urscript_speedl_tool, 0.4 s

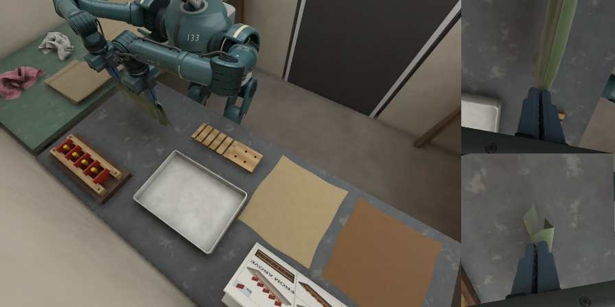R -462 594 683, 1 100 1, 57 -1 82, 3. L -302 593 568, 0 100 0, 58 0 82, 2. Base. Camera 1576, -3 87 49, 100 4 0

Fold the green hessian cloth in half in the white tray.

speedl(in_tool([0.001, -0.001, -0.013, 0.00, 0.00, 0.00]), a=5) # right
rq_move(242) # right
speedl(in_tool([0.000, 0.000, -0.013, 0.00, 0.00, 0.00]), a=5) # left
rq_move(255) # left
set_base([0.000, 0.000, 0.000])
